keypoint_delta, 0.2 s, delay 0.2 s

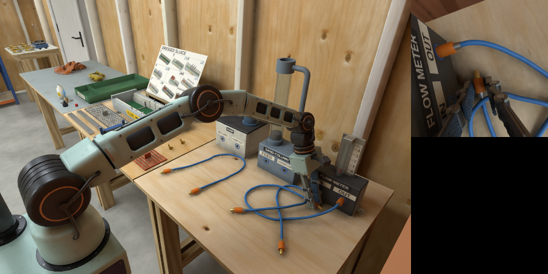R 356 645 673, 25 94 -24, -76 4 -64, 24. Base. Camera 670, -1 50 86, 100 2 0

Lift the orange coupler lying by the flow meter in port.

R500501500481501485518499515 B500500500
